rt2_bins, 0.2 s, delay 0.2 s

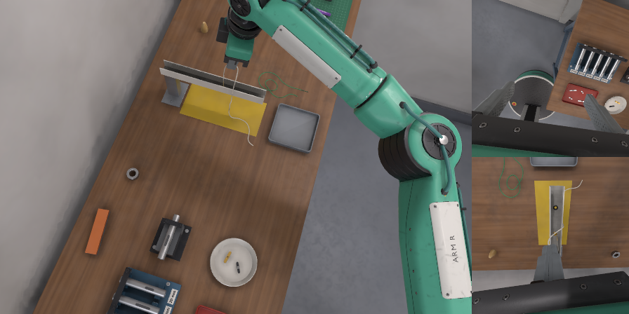R 510 -814 192, 15 1 -99, -6 100 0, 0. L 586 -82 302, 0 0 -100, 0 -100 0, 110. Camera 435 -338 890, 3 -36 -93, -98 -20 4

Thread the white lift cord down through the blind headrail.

0 128 128 122 128 128 128 255 128 128 128 128 128 128 0
